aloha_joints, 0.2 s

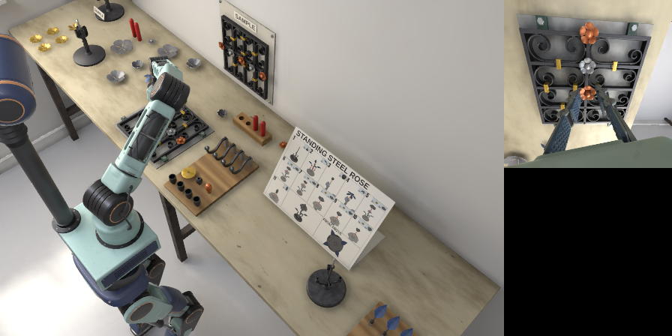R joints -6 54 49 89 -39 54 137, 451 378 81, -6 13 -99, -95 -30 2, 34. Torso joints 399. Base. Camera -169 -832 1468, 41 45 -80, 73 -68 0
[-0.112, 0.942, 0.862, 1.546, -0.673, 0.937, 2.398, 0.25, 0.399, 0.000, 0.000, 0.000]

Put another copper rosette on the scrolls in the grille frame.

[-0.144, 0.975, 0.838, 1.529, -0.693, 0.903, 2.412, 0.18, 0.399, 0.000, 0.000, 0.000]
